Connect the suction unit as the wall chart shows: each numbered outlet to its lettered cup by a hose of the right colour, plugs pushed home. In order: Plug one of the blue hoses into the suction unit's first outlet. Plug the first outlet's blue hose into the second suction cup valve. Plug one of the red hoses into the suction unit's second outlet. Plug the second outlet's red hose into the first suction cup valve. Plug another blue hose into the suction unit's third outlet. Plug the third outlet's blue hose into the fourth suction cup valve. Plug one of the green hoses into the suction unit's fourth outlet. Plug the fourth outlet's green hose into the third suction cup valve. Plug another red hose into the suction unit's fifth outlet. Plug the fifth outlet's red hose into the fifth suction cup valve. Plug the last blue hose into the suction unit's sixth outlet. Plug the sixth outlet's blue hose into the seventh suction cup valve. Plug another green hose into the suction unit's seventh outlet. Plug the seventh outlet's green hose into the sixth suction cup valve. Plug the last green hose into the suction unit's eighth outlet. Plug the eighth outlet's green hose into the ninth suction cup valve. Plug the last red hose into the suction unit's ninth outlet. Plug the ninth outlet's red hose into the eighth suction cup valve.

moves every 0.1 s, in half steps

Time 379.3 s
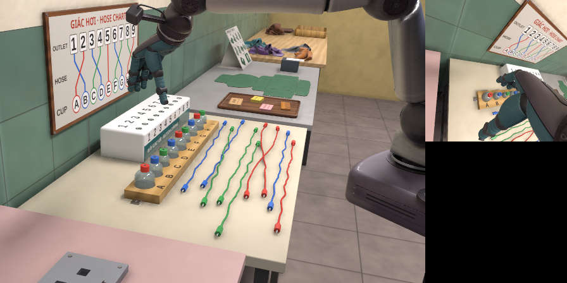C521 R469561478500600500435500576096t515488623i521606624m504606625r487607622l472604602e578502455

R503498500
Rm500498500
Ri498500500m500481499r500489501l500498501
Ri496500500m500456485r500458494l502476507
Ri495500500m502444462r502436467l506446496
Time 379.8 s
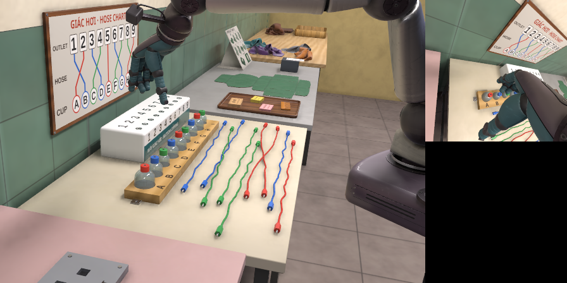C521 R469561478500600500435500576087t515488623i518605624m504574618r487579621l473591608e578502455

Rm502457456r503448447l507438468
Ri498500500m502481468r502476454l504461454
Rm501495486r501496475l502487462
Rm500499493r500500493l500501484
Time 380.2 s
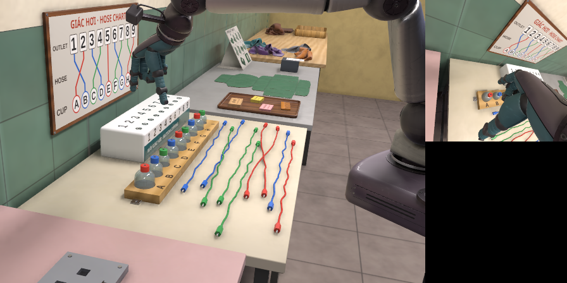C521 R469561478500600500435500576072t515488623i516605624m506544579r490540570l478539566e578502455

Rt500501500i499499500m500500495r500500497l501500495
R503494500t500511501i499489501l501500497
R503486500t500512501r500500499
R503484500t500514499i500485496l500500499
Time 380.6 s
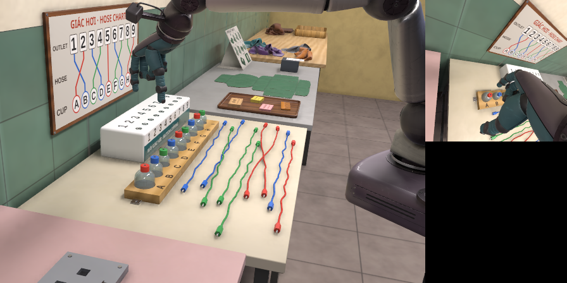C521 R469560478500600500435500576059t515496624i515596625m506544574r490540567l479539560e578502455

Rt500512494i500487489
Rt500513486i501486483
Rt500511485i501489487
Rt501511488i502490493
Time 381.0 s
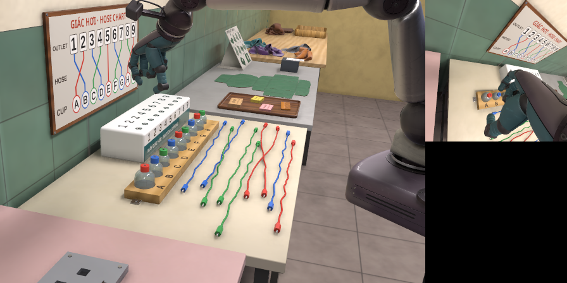C521 R469559478500600500435500576031t516514610i516577608m506544574r490540566l479539560e578502456

Rt501512494i501490498
Ri501495500
Rt501504499i501495500
R506496500
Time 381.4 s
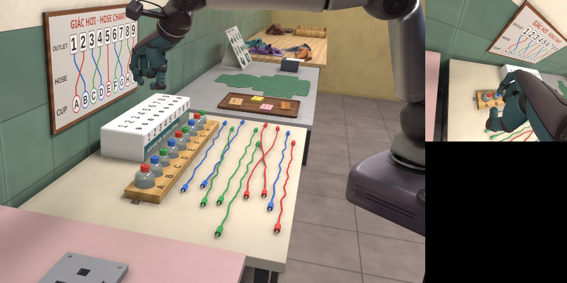C521 R469559478500600500435500576018t517524607i517570608m506544574r490540566l479539560e578502456

Rt500499500i500498500
Rt500501500
Rt500503500
Rt500501499i500498499r500500499
Rt500504499i501495498m500500497r500500497l500501498
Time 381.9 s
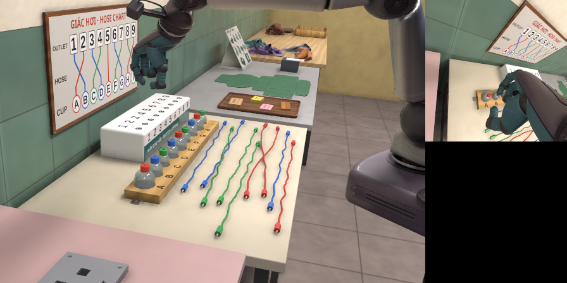C521 R469558478500600500435500576015t517525606i517568608m506544574r490540566l479539560e578502456

Rt500501500i500500499m501500500r500501500l501500500
R503490500i500501501m500500501r500500501e499494498
R503476500l500500501e499480498
R503460500e499464498
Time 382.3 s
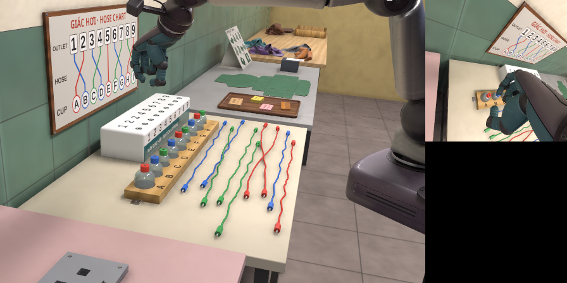C521 R469557478500600500435500576014t517527606i517567608m506544574r490540566l479539560e578501456

R503446500e500454500
R503436500e498450501
R503436500e498448501
R503440500e498448501
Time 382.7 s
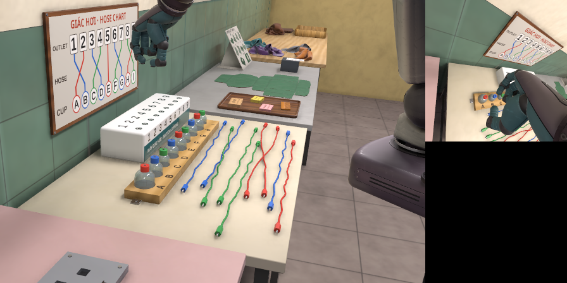C521 R469546478500600500435500576014t517526606i517567608m506544574r490540566l478539560e578492456

R503444500e499448498
R503446500e499448498
R503444500e499448498
R503444500e499448498
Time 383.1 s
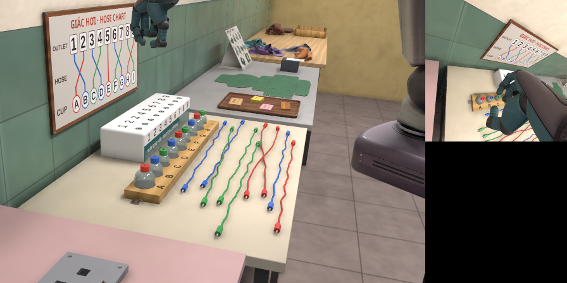C521 R469536478500600500435500576014t517526606i517567608m506544574r490540566l478539560e578482456

R504446502e499448498
R504446502e499448498
R504448499e499448498
R504452499e499450498
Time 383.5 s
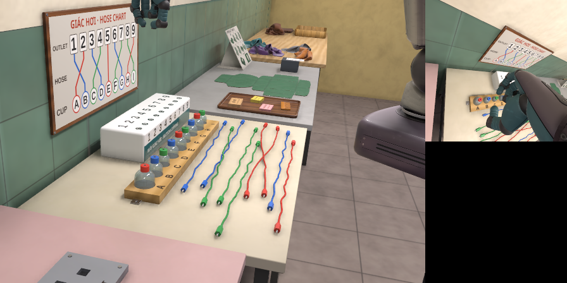C521 R469527478500600500435500576014t517526606i517567608m506544574r490540566l478539560e578473456

R503464500e497456497
R503478500
hold
hold
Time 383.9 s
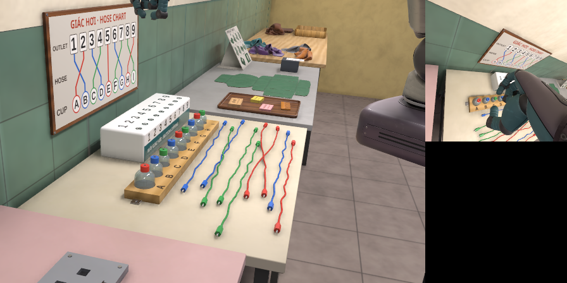C521 R469524478500600500435500576014t517526606i517567608m506544574r490540566l478539560e578467456

hold
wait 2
B501496504
B503487512
B505476522
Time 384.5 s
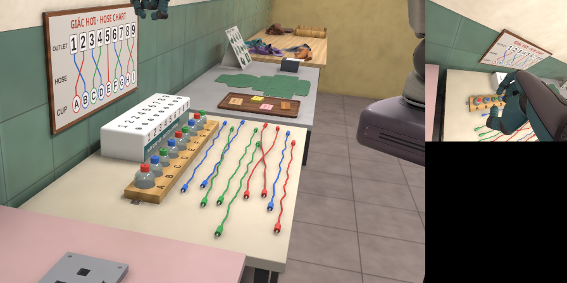C521 R470524477500600500434500575014t517526606i517567608m506544574r490540566l478539560e580467457

B507466531
B509458539
B511451547
B514444553
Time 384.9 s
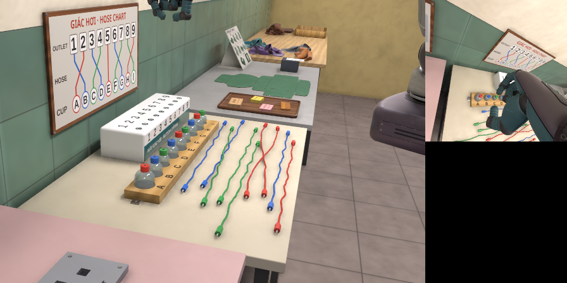C521 R481524473500600500426500567014t517526606i517567608m506544574r490540566l478539560e593467465

B515439558
B516435562
B517433564
B517433564
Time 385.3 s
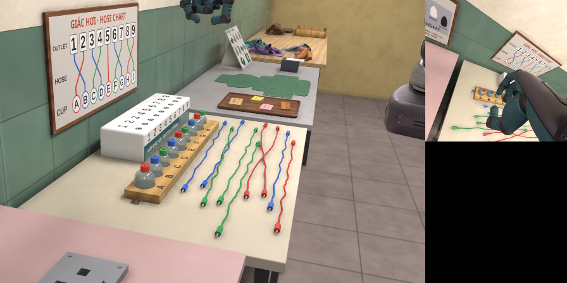C521 R500524469500600500415500553014t517526606i517567608m506544574r490540566l478539560e611467480

B517434563
B516436561
B515440557
B513445552
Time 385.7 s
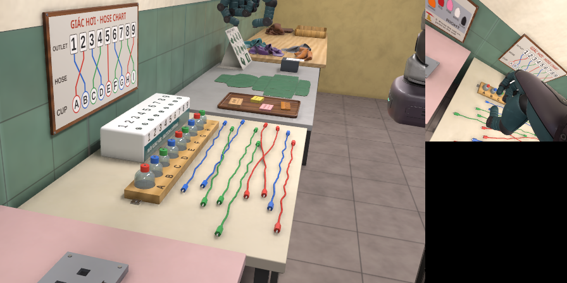C521 R519524468500600500407500537014t517526606i517567608m506544574r490540566l478539560e625467499

B511452546
B509460538
B507469530
B505478521
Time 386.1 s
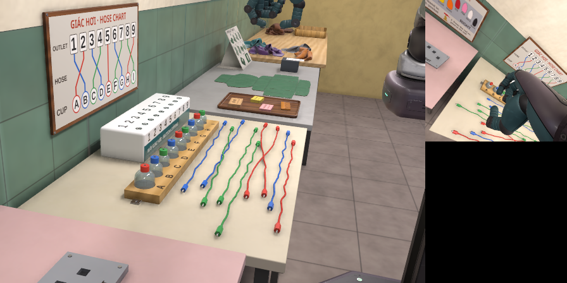C521 R531524469500600499403500526014t517526606i517567608m506544574r490540566l478539560e633467512

B502488511
hold
hold
hold
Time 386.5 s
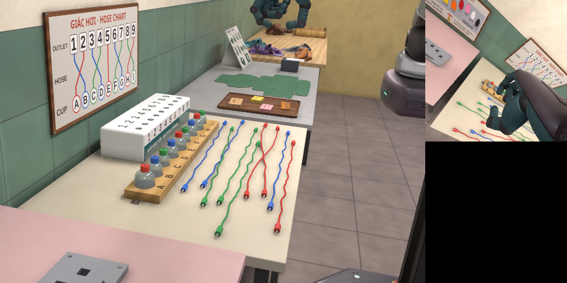C521 R533524469500600500403500524014t517526606i517567608m506544574r490540566l478539560e634467515

hold
hold
R508510525502500499500
R515522548504500499500
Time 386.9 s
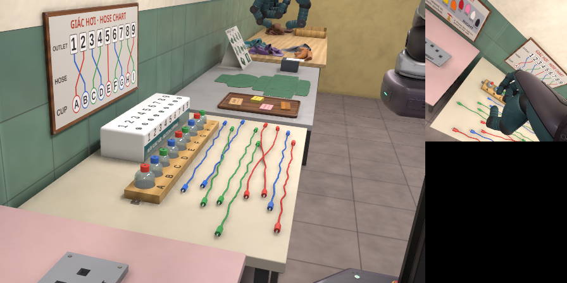C521 R533524470500600500403500524014t517526606i517567608m506544574r490540566l478539560e635467515

R525538584505500496500
R531546613505498493500
R535556636502496490500
R537564645501496489500
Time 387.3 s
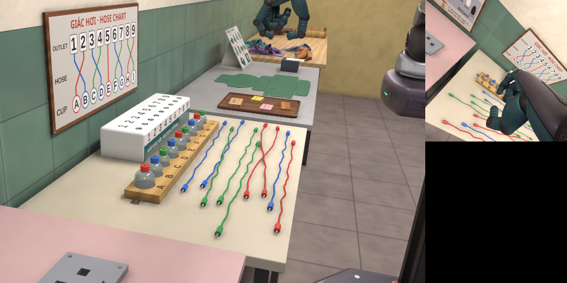C521 R537532487504600502403503523014t517526606i517567608m506544574r490540566l478539560e640460524

R537570648498494486500
R536574646497494484500
R534574647494492484500
R533574646493492485500
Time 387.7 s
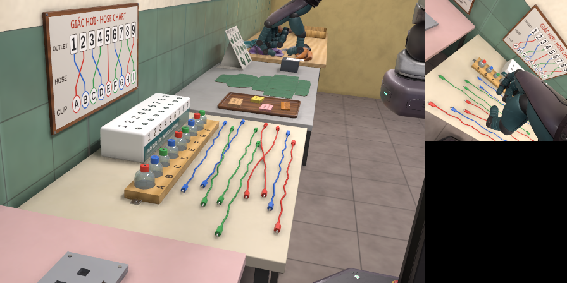C521 R543545513512599501403512519014t517526606i517567608m506544574r490540566l478539560e641454537

R533574649493490485500
R533576646494490487500
R533576646495490488500
R533576646497490490500
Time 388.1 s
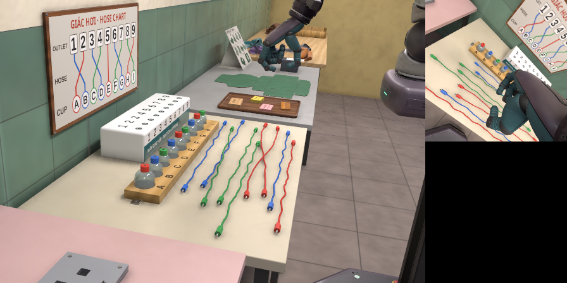C521 R548557535520598498403520513014t517526606i517567608m506544574r490540566l478539560e637451548

R533576646501492492500
R533576646502492493500
R534576644507492496500
R536574643510492499500
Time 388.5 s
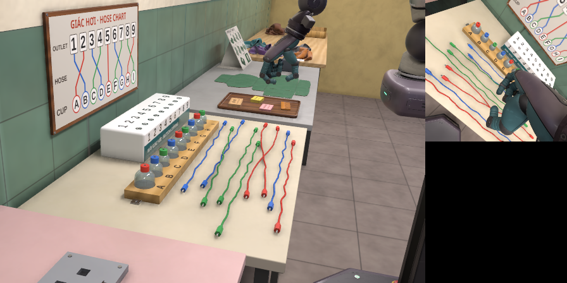C521 R554572563525597500404525508014t517526606i517567608m506544574r490540566l478539560e629452556

R539574643517494501500
R540574642522496505500
R542574641529498507500
R545576638533498508500
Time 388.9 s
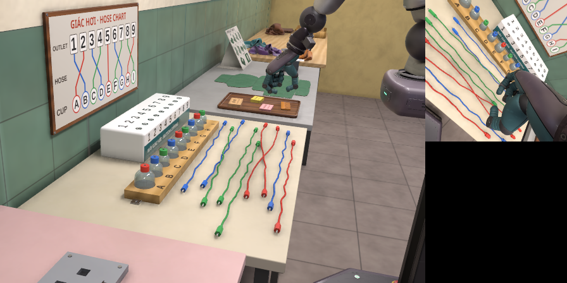C521 R560585588523596512403522508014t517526606i517567608m506544574r490540566l478539560e620454566

R549576637538500510500
R551578636540502510500e420550561
R552578634546504511500e407566554
R552580632549506511500
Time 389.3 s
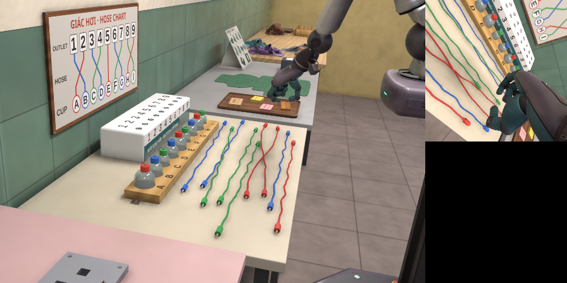C521 R568599613518592534402515514014t517526606i517567608m506544574r490540566l478539560e607462577

R554580630550506510500
R555580629549506508500
R551578625546506508500
R548572617541506507500
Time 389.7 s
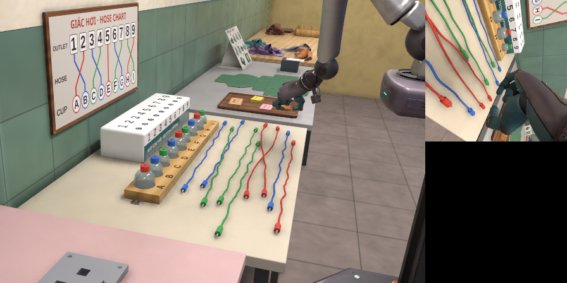C521 R576611634517581556402506520014t517526606i517567608m506544574r490540566l478539560e587482586

R540562602532504504500
R532550586523502502500
R522538566514500501500
R515526548508500501500
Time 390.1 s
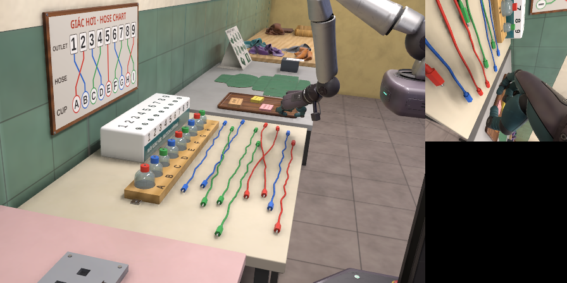C521 R583621653517570570403500523014t517526606i517567608m506544574r490540566l478539560e579501594

R509514526
R505506512
hold
hold
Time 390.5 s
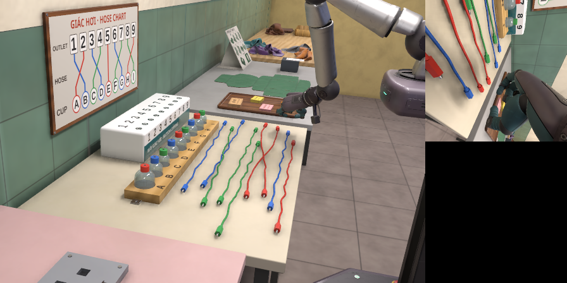C521 R584623656516569571403500523014t517526606i517567608m506544574r490540566l478539560e578504597

hold
hold
hold
R500498497
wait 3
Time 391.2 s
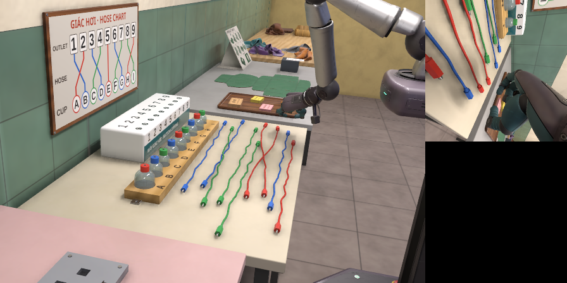C521 R584623656516569571403500523014t517526606i517567608m506544574r490540566l478539560e578504596

R503500500
hold
R503506500
R499536498502502499500
R496566498
R493578498
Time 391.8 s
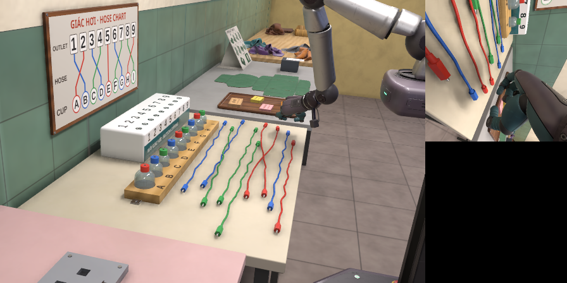C521 R584627656517568571403500523014t517526606i517567608m506544574r490540566l478539560e576509596

R496568498
R500548500
R502530499
hold
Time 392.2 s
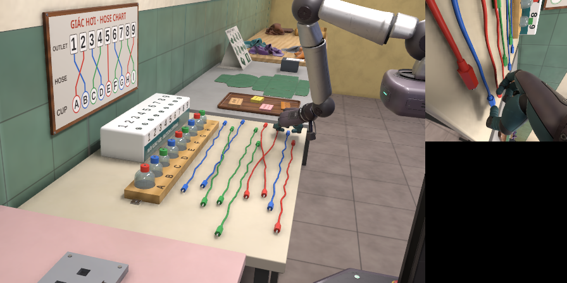C521 R583638656518568571403500524014t517526606i517567608m506544574r490540566l478539560e574519598

R502506499
hold
hold
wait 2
R501500502
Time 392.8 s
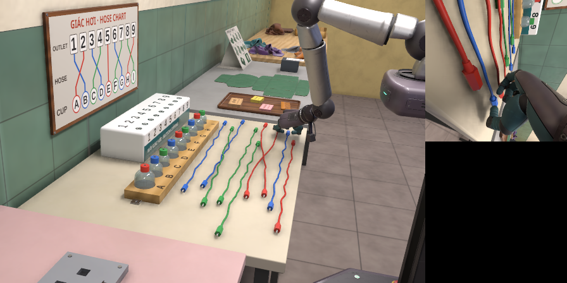C521 R583639656517568571403500524014t517526606i517567608m506544574r490540566l478539560e574520598

R501502502501502502500
R501504502
R502506499
R502508499
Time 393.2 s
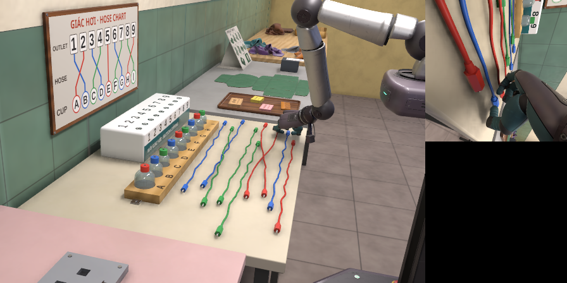C521 R583640656518568571403500524014t517526606i517567608m506544574r490540566l478539560e574521598

R502508499
R502508499
R502508499
R502498499
